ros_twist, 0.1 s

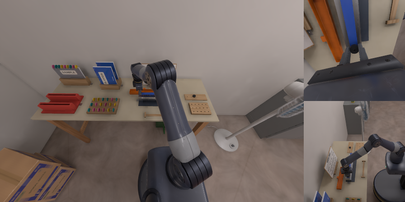R 589 250 107, 0 0 -100, -99 -13 0, 26. Base. Head 0 52. Camera 17 154 723, 62 0 -79, 0 -100 0

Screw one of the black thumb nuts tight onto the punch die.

twist: {linear: {x: 0.000, y: 0.000, z: 0.000}, angular: {x: 0.00, y: 0.00, z: -0.24}}
gripper: {position: 0.017}
cmd_vel: {linear: {x: 0.000, y: 0.000}, angular: {z: 0.00}}
head: {pan: 0.00, tilt: 0.00}
